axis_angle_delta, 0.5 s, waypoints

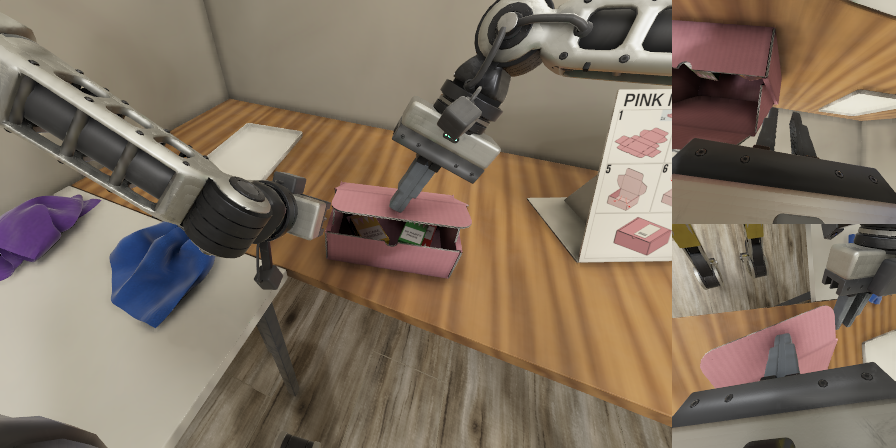R 427 6 180, -20 37 -91, 7 93 37, 0. L 444 147 130, 80 -7 -59, 13 99 6, 18. Base. Head 14 45. Camera 119 20 430, 69 17 -71, 24 -97 0

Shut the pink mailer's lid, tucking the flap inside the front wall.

right position: 0.0 0.0 0.0
left position: 5.8 -0.2 3.8; rotation: 0.06 0.87 -0.49 18.2; gripper: 5.1
base: 0.0 0.0 0.0
